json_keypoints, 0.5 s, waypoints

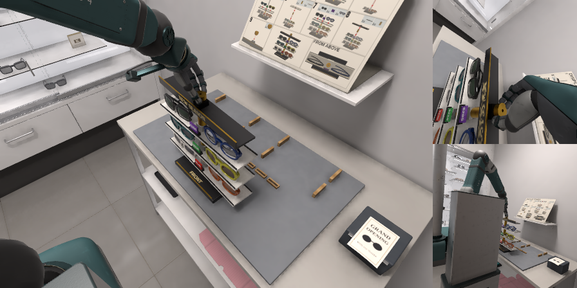R 255 -477 341, -23 -24 -94, 72 -69 0, 27, tips 15 22 124, 21 65 126, 4 64 126. Base. Camera -196 -159 712, 54 -44 -71, -66 -75 -3
{"arm": {"points": [282.1, -447.9, 453.8, 237.9, -460.9, 340.5, 271.8, -493.3, 340.7], "thumb": [15.5, 22.5, 124.5], "index": [21.2, 65.1, 125.7], "middle": [4.3, 63.7, 125.8]}, "base": [0.0, 0.0, 0.000]}

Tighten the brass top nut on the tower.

{"arm": {"points": [257.4, -476.3, 461.2, 248.8, -465.6, 341.2, 259.4, -490.5, 341.3], "thumb": [17.6, 50.7, 116.7], "index": [20.1, 45.8, 119.3], "middle": [4.1, 54.2, 121.3]}, "base": [0.1, 0.0, 0.000]}
